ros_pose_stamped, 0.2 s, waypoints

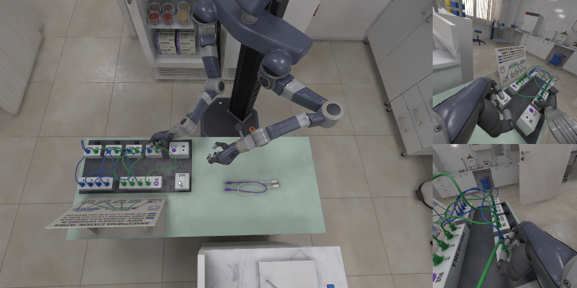R 653 -20 820, 67 16 -72, 24 -97 1, 4, tips 18 32 107, 19 57 108, 7 45 62, -10 43 56, -22 41 51. L 505 233 999, 20 -74 -65, -97 -26 0, 14, tips 17 -27 106, 17 -67 108, 6 -44 74, -10 -41 66, -22 -40 59. Base. Camera 758 450 1963, -29 -22 -93, -68 73 4
right_pose: {position: {x: 0.6527, y: -0.0198, z: 0.8198}, orientation: {x: -0.920, y: -0.116, z: -0.372, w: 0.043}}
right_gripper: {position: 0.0035}
right_thumb: {thumb_x: 0.0184, thumb_y: 0.0325, thumb_z: 0.1074}
right_index: {index_x: 0.0187, index_y: 0.0567, index_z: 0.1080}
right_middle: {middle_x: 0.0067, middle_y: 0.0453, middle_z: 0.0623}
right_ring: {ring_x: -0.0100, ring_y: 0.0428, ring_z: 0.0558}
right_little: {little_x: -0.0217, little_y: 0.0413, little_z: 0.0510}
left_pose: {position: {x: 0.5051, y: 0.2334, z: 0.9994}, orientation: {x: 0.720, y: -0.552, z: 0.333, w: 0.256}}
left_gripper: {position: 0.0139}
left_thumb: {thumb_x: 0.0174, thumb_y: -0.0267, thumb_z: 0.1063}
left_index: {index_x: 0.0173, index_y: -0.0674, index_z: 0.1079}
left_middle: {middle_x: 0.0064, middle_y: -0.0438, middle_z: 0.0739}
left_ring: {ring_x: -0.0097, ring_y: -0.0406, ring_z: 0.0658}
left_little: {little_x: -0.0216, little_y: -0.0395, little_z: 0.0591}
base: {forward: 0.0000, left: 0.0000, turn_left: 0.000}

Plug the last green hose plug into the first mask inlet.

right_pose: {position: {x: 0.6523, y: -0.0196, z: 0.8178}, orientation: {x: -0.922, y: -0.116, z: -0.367, w: 0.041}}
right_gripper: {position: 0.0000}
right_thumb: {thumb_x: 0.0174, thumb_y: 0.0405, thumb_z: 0.1044}
right_index: {index_x: 0.0207, index_y: 0.0457, index_z: 0.1000}
right_middle: {middle_x: 0.0066, middle_y: 0.0453, middle_z: 0.0623}
right_ring: {ring_x: -0.0102, ring_y: 0.0430, ring_z: 0.0554}
right_little: {little_x: -0.0213, little_y: 0.0413, little_z: 0.0511}
left_pose: {position: {x: 0.5051, y: 0.2335, z: 0.9994}, orientation: {x: 0.720, y: -0.552, z: 0.333, w: 0.256}}
left_gripper: {position: 0.0136}
left_thumb: {thumb_x: 0.0173, thumb_y: -0.0267, thumb_z: 0.1063}
left_index: {index_x: 0.0176, index_y: -0.0676, index_z: 0.1081}
left_middle: {middle_x: 0.0064, middle_y: -0.0439, middle_z: 0.0740}
left_ring: {ring_x: -0.0097, ring_y: -0.0406, ring_z: 0.0659}
left_little: {little_x: -0.0214, little_y: -0.0395, little_z: 0.0583}
